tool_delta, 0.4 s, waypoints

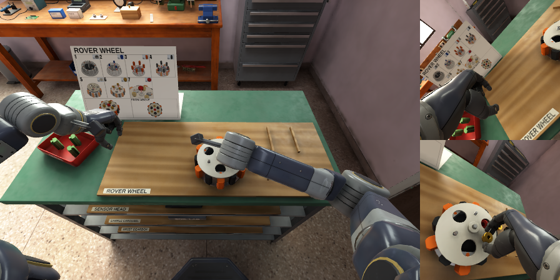R 75 542 345, -2 100 0, 33 0 94, 24, tips 14 25 124, 24 64 125, 7 65 125, -10 40 66, -21 40 59. L -294 465 367, 0 100 0, -26 0 -96, 23, tips 15 -20 125, 15 -73 126, 7 -44 74, -10 -40 66, -21 -39 60. Base. Head 0 52. Camera 639, 0 79 61, 100 0 0

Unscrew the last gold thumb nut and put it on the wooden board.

R500500501500498490480t503516496i499494499m499493498r500500498l500500498 L499500500500500500499t500500500i500500500m500501500r500500500l501500500 B500500500 E500500
